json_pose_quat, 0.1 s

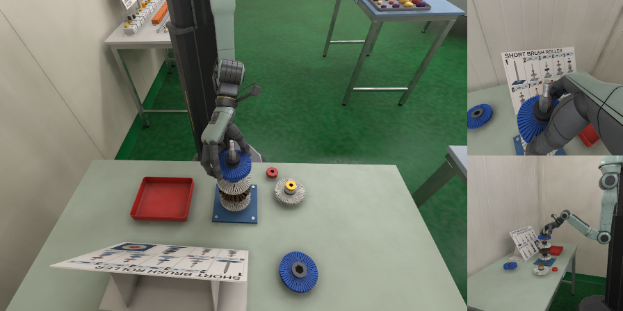R 488 -261 236, 50 6 -87, 12 -99 0, 100, tips 20 -3 149, 30 117 150, 8 116 150, -13 49 71. Base. Camera 867 -500 783, -55 36 -75, 58 81 -4
{"arm": {"position": [0.488, -0.261, 0.236], "rotation": [0.014, -0.964, -0.058, -0.259], "gripper": 0.100, "thumb": [0.020, -0.003, 0.149], "index": [0.030, 0.117, 0.150], "middle": [0.008, 0.116, 0.150], "ring": [-0.013, 0.049, 0.071]}, "base": [0.000, 0.000, 0.000]}

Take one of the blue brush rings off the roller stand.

{"arm": {"position": [0.488, -0.261, 0.276], "gripper": 0.085, "thumb": [0.020, 0.031, 0.150], "index": [0.029, 0.100, 0.152], "middle": [0.008, 0.098, 0.149], "ring": [-0.013, 0.049, 0.069]}}
